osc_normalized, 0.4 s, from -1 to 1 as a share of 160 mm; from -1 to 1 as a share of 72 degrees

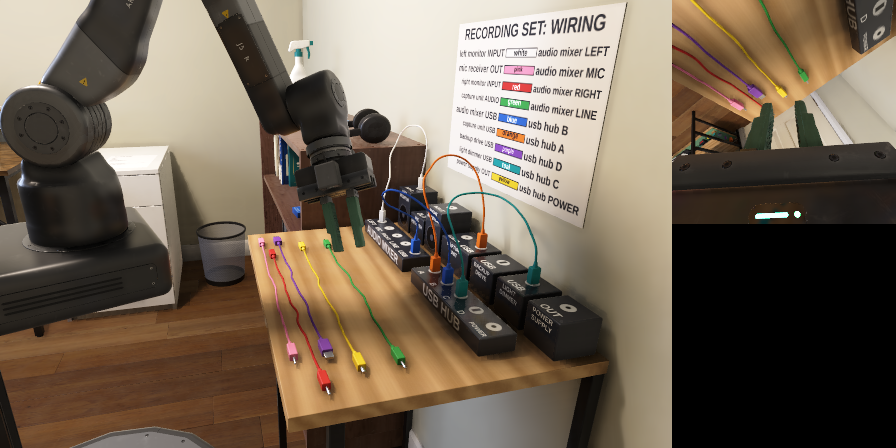R 383 -313 898, -8 -49 -87, 68 -67 31, 23. Base. Camera 20 -835 1153, 52 79 -34, 84 -55 0

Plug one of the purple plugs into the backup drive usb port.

[-0.279, 0.015, -0.360, -0.093, 0.276, 0.245, 0.58, 0.000, 0.000, 0.000]
